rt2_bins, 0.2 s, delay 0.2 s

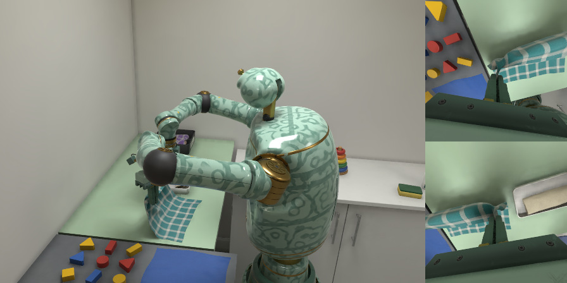R 480 -87 139, -1 -1 -100, 1 -100 1, 2. L 476 121 142, -1 1 -100, -52 -86 0, 3. Base. Camera 128 1188 857, 13 -91 -40, -99 -15 3

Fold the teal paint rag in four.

0 149 128 114 128 128 128 255 150 128 114 128 128 128 255 128 128 128
